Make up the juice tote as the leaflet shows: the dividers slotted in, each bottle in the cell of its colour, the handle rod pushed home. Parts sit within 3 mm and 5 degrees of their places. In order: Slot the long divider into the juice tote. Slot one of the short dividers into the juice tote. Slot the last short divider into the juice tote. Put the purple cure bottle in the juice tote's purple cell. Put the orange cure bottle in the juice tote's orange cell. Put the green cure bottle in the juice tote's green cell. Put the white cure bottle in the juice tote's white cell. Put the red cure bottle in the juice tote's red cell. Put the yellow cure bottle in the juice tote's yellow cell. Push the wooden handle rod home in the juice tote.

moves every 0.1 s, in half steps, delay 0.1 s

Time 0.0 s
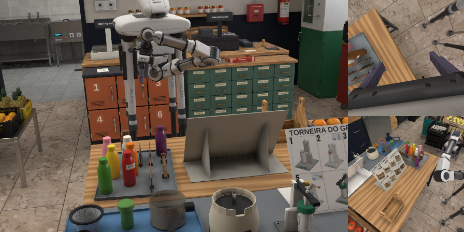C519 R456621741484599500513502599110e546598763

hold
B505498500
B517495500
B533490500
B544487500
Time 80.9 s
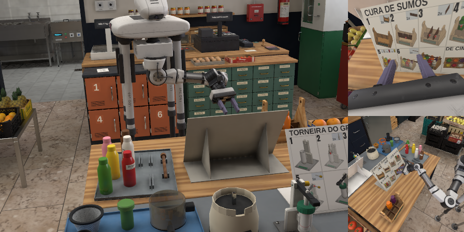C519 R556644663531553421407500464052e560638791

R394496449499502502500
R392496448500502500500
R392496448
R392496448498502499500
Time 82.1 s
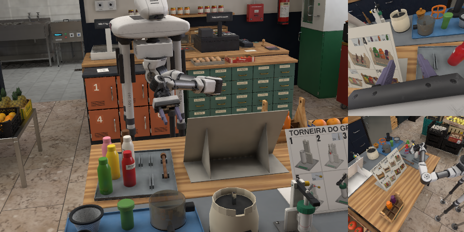C519 R490642630529552419406500466056e541630729

R394496449e425480421
R391496450e416486426
R392494448500502500500
R391492450
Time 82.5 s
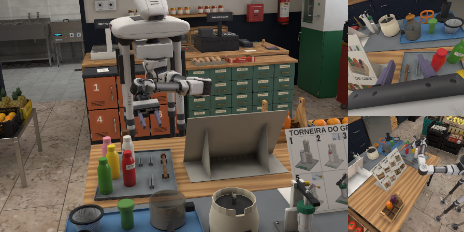C519 R468641619528551419406499467056e524626713

R392500451500504500504
R394498449
R394498449
R397502452497502500500e401468466
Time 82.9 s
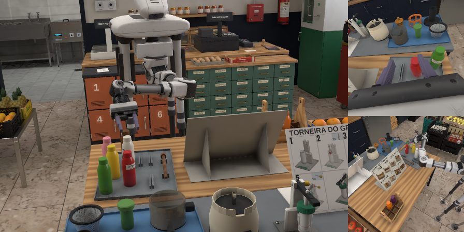C519 R446641609527552419405500468056e503625702

R404508456497502500505e403466473
R423524461
R439540470500502500497e435506487
R461554481e463504495
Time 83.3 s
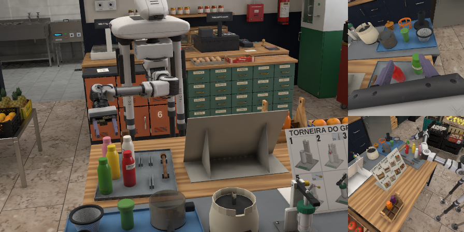C519 R427644600527551418405499469061e485622697

R479552490e477502496
R493544496
R500530497
R500516500
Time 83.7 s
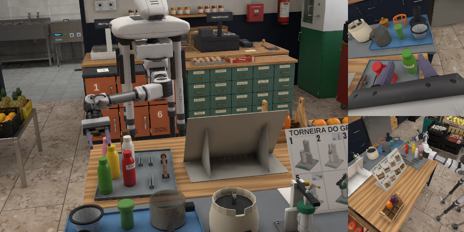C519 R423653598526551418405499469058e482623697

hold
hold
hold
R502502494
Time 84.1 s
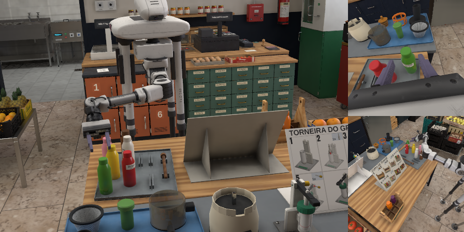C519 R423655598526551418405499469058e482624697

R505506488
R507512480
R509518471500500500495
R511524462
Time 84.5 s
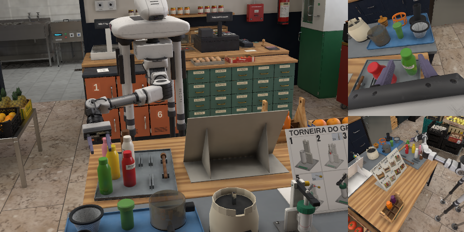C519 R425657594526551418405499469058e481625697

R513526456498500499491
R514524459
R510520467500500500495
R508514475
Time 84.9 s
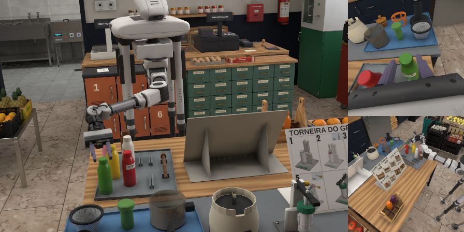C519 R427662586527551418405500469047e477628696

R504510483
hold
hold
hold
